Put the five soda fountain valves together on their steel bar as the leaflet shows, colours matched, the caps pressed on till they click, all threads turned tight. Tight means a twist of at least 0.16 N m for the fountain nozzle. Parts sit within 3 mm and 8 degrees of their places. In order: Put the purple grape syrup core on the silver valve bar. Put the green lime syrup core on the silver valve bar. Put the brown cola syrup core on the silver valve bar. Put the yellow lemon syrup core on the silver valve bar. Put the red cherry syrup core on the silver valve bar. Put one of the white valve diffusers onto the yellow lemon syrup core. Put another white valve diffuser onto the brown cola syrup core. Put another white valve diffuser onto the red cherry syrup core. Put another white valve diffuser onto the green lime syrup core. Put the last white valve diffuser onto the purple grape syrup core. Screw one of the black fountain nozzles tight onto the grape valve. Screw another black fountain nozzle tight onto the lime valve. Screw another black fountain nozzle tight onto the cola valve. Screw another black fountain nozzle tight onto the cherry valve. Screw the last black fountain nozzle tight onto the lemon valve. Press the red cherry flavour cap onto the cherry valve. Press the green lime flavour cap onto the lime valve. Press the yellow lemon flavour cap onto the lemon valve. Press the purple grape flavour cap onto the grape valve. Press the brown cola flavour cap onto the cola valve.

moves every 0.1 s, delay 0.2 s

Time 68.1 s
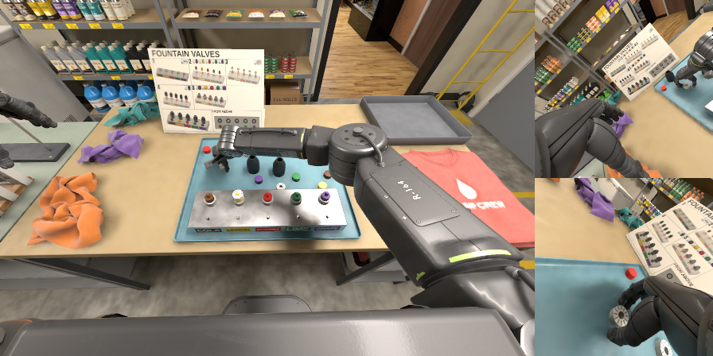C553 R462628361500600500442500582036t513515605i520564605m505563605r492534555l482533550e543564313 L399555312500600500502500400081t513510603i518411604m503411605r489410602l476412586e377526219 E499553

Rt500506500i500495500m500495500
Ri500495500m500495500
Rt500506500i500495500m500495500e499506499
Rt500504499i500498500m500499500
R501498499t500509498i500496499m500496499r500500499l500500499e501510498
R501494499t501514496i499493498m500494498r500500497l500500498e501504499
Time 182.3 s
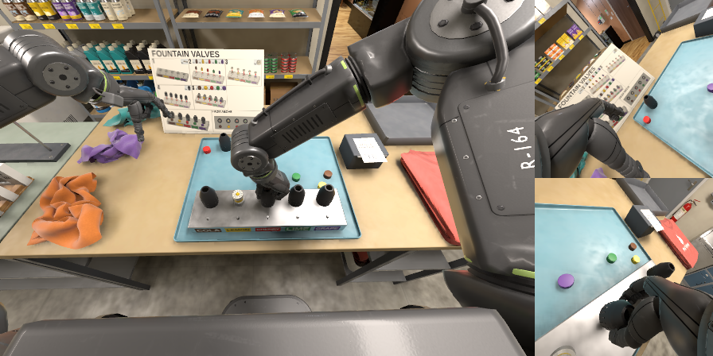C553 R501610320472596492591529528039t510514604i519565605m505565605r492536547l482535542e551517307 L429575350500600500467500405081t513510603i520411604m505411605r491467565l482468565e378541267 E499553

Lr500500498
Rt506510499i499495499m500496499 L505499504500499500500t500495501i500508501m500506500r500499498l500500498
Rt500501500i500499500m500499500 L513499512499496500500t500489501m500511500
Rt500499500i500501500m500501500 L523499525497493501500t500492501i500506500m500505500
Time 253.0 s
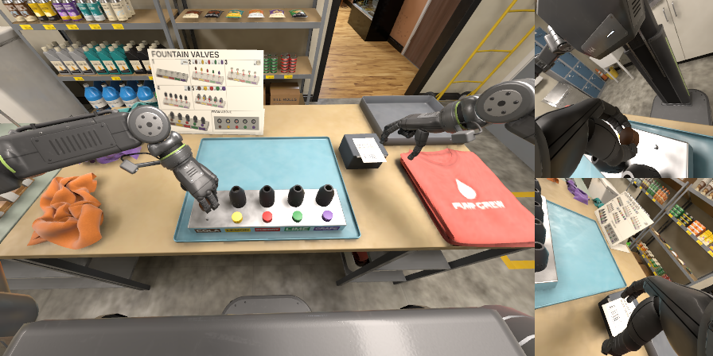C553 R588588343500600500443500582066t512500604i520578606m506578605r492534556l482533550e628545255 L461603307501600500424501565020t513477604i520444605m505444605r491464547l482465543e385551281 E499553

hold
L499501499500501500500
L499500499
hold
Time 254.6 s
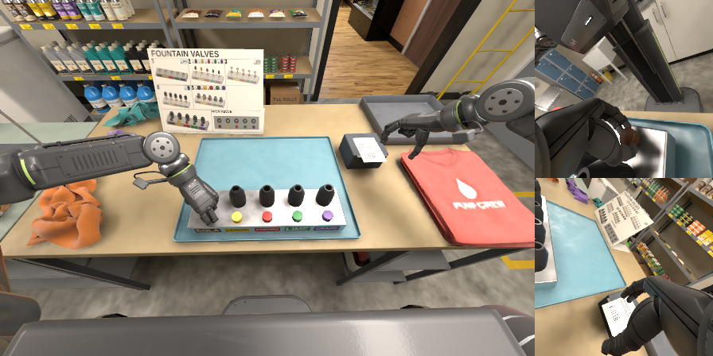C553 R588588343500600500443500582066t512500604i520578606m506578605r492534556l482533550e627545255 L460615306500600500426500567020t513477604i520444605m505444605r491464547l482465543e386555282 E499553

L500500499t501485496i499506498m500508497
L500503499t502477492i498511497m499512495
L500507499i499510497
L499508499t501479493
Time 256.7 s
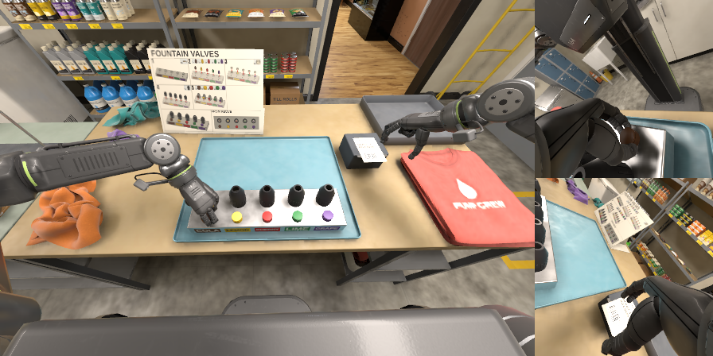C553 R588588343500600500443500582066t512500604i520578606m506578605r492534556l482533550e627545255 L460616306500600500426500567021t513478604i520444605m506444605r491464547l482465543e386555282 E499553

L499493499t500501500i500498500m500498500
L499487499t500505500i500495500m500495500r500501501l500500501
Re500499500 L499474499t500511500i500490500m500490500r500502503e499488499
L500461499t500512500i500489500m500489500r500501505l500501503e498481499
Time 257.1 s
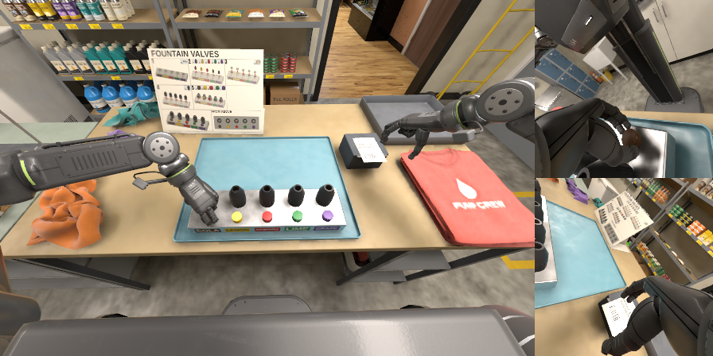C553 R588588343500600500443500582066t512500604i520578606m506578605r492534556l482533550e627545255 L460614306500600500426501567026t513480605i520441605m506441606r491464547l482465543e386555282 E499553

L500446499t499508500l501502505e499466498
L497435500500499501500r500500502e499457495
L485433503501494502500r500500502l500500503e495455485
L471439507503489505500l500500501e491458474
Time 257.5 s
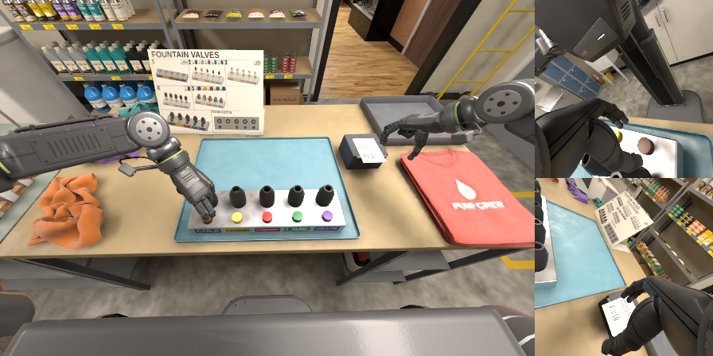C553 R588589343500600499443500582066t512500604i520578606m506578605r492534556l482533550e627545255 L459597306500600500426500567050t513492605i520430605m506430606r491466552l482467548e385545280 E499553

L454457513505482507500r500500502l500500501e486468465
L442476516506478509500t500499500l501500501e484485463
L443491516505478509500r500500502e486494468
L451498514504482509500e490496475
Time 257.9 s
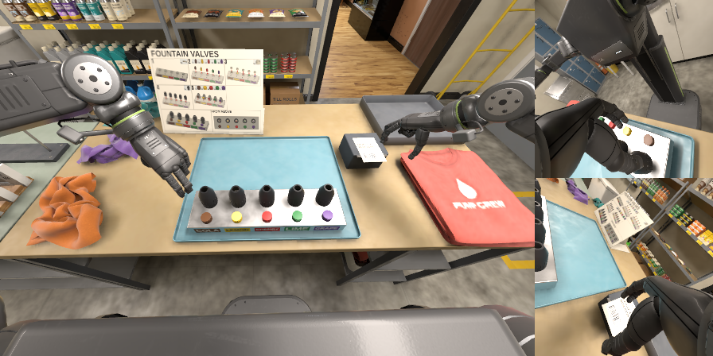C553 R588588343500600500443500582066t512500604i520578606m506578605r492534556l482533550e627545255 L446580311493600505415491552050t512493605i520429605m506430606r491466554l482467549e380533269 E499553

L464500511502486507500l500500501e495494484
L474500508502490506500e497495489
L485500504e499496495
hold
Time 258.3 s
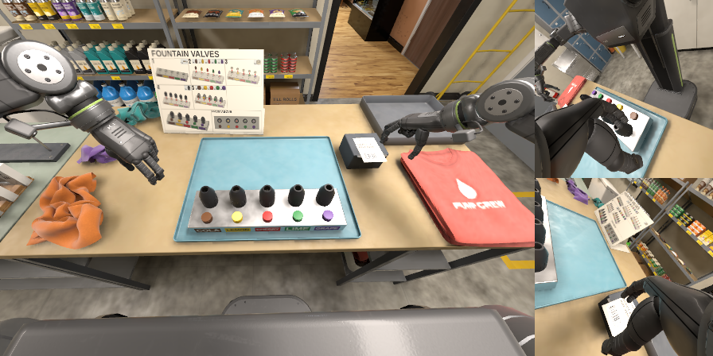C553 R588588343500600499443500582066t512500604i520578606m506578605r492534556l482533550e628545255 L431579315483598506408482534050t512492605i520429605m506430606r491466555l482467550e378531262 E499553

hold
hold
hold
hold
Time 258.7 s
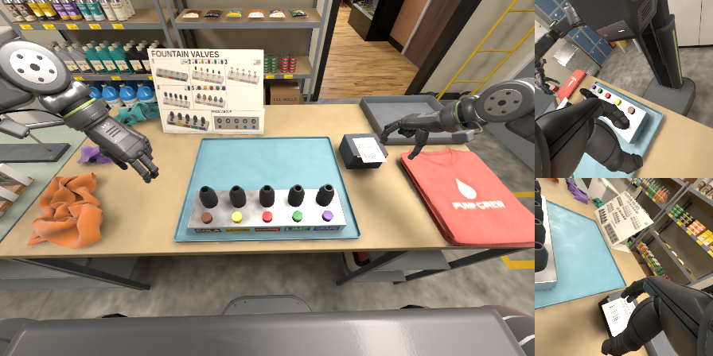C553 R588588343500600500443500582066t512500604i520578606m506578605r492534556l482533550e628545255 L429579316482598506407480533050t512492605i520429605m506430606r491466555l482467550e377531261 E499553

hold
hold
hold
hold
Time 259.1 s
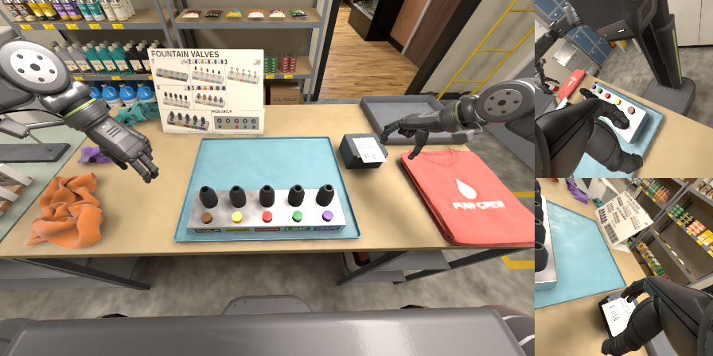C553 R588588343500600500443500582066t512500604i520578606m506578605r492534556l482533550e628545255 L429579316481598506408480533050t512492605i520429605m506430606r491466555l482467550e377531261 E499553

hold
hold
hold
hold
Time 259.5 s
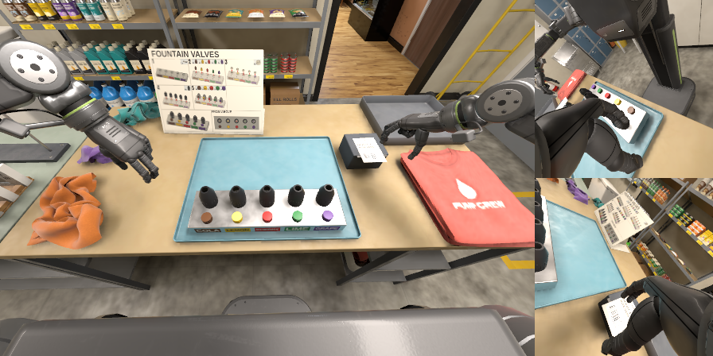C553 R588588343500600500443500582066t512500604i520578606m506578605r492534556l482533550e628545255 L429579316481598506408480533050t512492605i520429605m506430606r491466555l482467550e377531261 E499553

done
